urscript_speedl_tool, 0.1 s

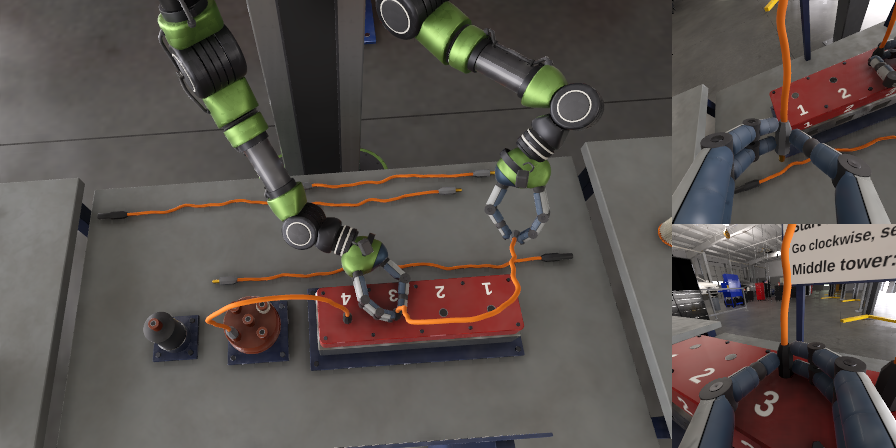R 86 908 232, 48 8 -87, -87 -5 -49, 10, tips 0 -13 144, 12 15 146, -12 15 146. L 301 837 353, -3 66 -75, -91 29 29, 10, tips 0 13 143, 12 -14 145, -12 -14 145. Base. Camera 1040, -2 91 41, 100 3 0

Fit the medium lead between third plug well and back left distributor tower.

speedl(in_tool([0.000, 0.000, 0.000, 0.00, 0.00, 0.00]), a=5) # right
rq_move(255) # right
set_thumb([0.000, 0.000, 0.000]) # right
set_index([0.000, 0.000, 0.000]) # right
set_middle([0.000, 0.000, 0.000]) # right
speedl(in_tool([0.000, 0.000, 0.000, 0.00, 0.00, 0.00]), a=5) # left
rq_move(255) # left
set_thumb([0.000, 0.000, 0.000]) # left
set_index([0.000, 0.000, 0.000]) # left
set_middle([0.000, 0.000, 0.000]) # left
set_base([0.000, 0.000, 0.00])
